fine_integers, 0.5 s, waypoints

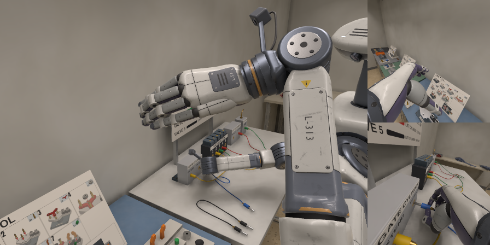R 636 -223 34, 44 -23 -87, -7 -97 22, 2, tips 19 34 106, 19 58 108, 7 45 63, -10 43 57, -22 42 52. L 343 433 615, 73 -16 -67, -41 -88 -24, 96, tips 15 12 123, 21 -106 124, 4 -106 125, -13 -107 122, -28 -104 102. Base. Camera 71 803 773, 52 -77 -37, -83 -56 -1
63597,-22333,3426,28279,-280,6649,236,1861,3409,10589,1863,5792,10799,674,4497,6338,-984,4277,5685,-2205,4160,5159,34260,43331,61507,-27209,7588,-12602,9600,1503,1197,12309,2112,-10564,12424,397,-10618,12530,-1256,-10691,12154,-2815,-10437,10222,0,0,0

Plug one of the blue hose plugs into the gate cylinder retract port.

64991,-22287,3489,28280,-280,6654,0,1980,4755,9956,2121,4550,10127,673,4495,6308,-984,4277,5585,-2205,4160,5059,34269,43345,61500,-27210,7586,-12602,9600,1502,1196,12309,2112,-10563,12424,397,-10617,12530,-1257,-10692,12153,-2815,-10437,10222,-1,0,0
